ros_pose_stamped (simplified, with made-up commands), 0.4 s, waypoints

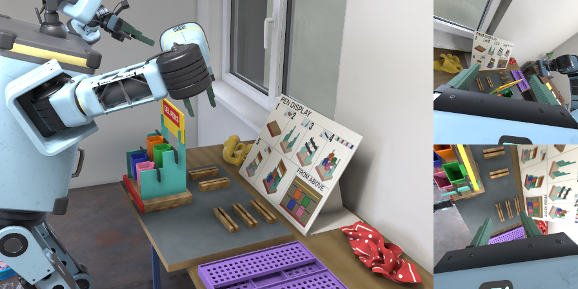R 440 -152 369, 32 7 -95, 95 -2 31, 60. L 391 250 506, 65 -69 -31, -57 -72 40, 110. Base. Camera -66 -1401 804, 38 85 -38, 92 -40 1
right_pose: {position: {x: 0.4400, y: -0.1524, z: 0.3694}, orientation: {x: 0.701, y: 0.694, z: 0.140, w: 0.086}}
right_gripper: {position: 0.0596}
left_pose: {position: {x: 0.3909, y: 0.2497, z: 0.5058}, orientation: {x: 0.795, y: -0.153, z: 0.475, w: 0.344}}
left_gripper: {position: 0.1100}
base: {forward: 0.0000, left: 0.0000, turn_left: 0.000}

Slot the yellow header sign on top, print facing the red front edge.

right_pose: {position: {x: 0.4622, y: -0.2705, z: 0.3389}, orientation: {x: 0.695, y: 0.702, z: 0.106, w: 0.116}}
left_pose: {position: {x: 0.3912, y: 0.2496, z: 0.5052}, orientation: {x: 0.796, y: -0.153, z: 0.475, w: 0.344}}
